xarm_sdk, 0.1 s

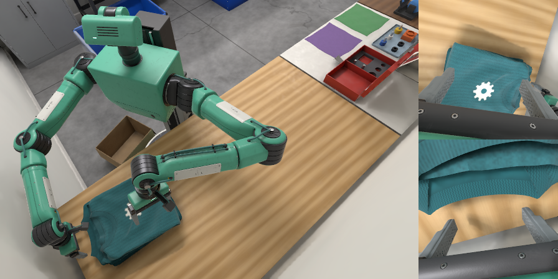R 724 7 863, 1 0 -100, 59 81 1, 100. L 539 317 1110, 28 -4 -96, 83 -50 26, 100. Base. Camera 647 615 1900, -45 -24 -86, -37 93 -7
right.set_servo_cartesian([723.8, 7.2, 863.0, 179.6, 0.7, 143.8])
right.set_gripper_position(772)
left.set_servo_cartesian([539.2, 316.9, 1109.7, 164.8, -6.1, 60.6])
left.set_gripper_position(773)
base.move(0.0, 0.0, 0.0)

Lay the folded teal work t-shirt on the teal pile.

right.set_servo_cartesian([723.1, 7.3, 856.9, 179.6, 0.7, 143.8])
left.set_servo_cartesian([539.2, 317.0, 1109.7, 164.8, -6.1, 60.6])
base.move(0.0, -0.1, 0.0)
